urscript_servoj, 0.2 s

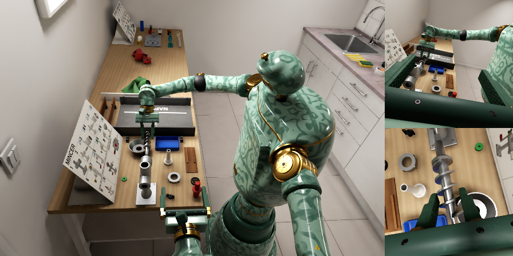R joints 72 39 -68 73 -107 91 -94, 558 -191 944, -3 52 -85, 100 6 0, 36. L joints 41 85 -43 105 -26 81 -121, 397 281 1163, 6 -100 0, -100 -6 0, 110. Torso joints 347. Base. Camera 439 743 1811, -8 -76 -65, -100 3 8
servoj([1.2644, 0.6891, -1.1924, 1.2699, -1.8728, 1.5959, -1.6470]) # right
rq_move(172) # right
servoj([0.7219, 1.4897, -0.7527, 1.8346, -0.4598, 1.4117, -2.1063]) # left
rq_move(0) # left
set_torso([0.347])
set_base([0.000, 0.000, 0.0000])

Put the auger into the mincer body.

servoj([1.2590, 0.6649, -1.1856, 1.2909, -1.8750, 1.5786, -1.6003]) # right
rq_move(253) # right
servoj([0.7213, 1.4900, -0.7529, 1.8341, -0.4595, 1.4128, -2.1079]) # left
set_base([0.000, 0.000, 0.0005])
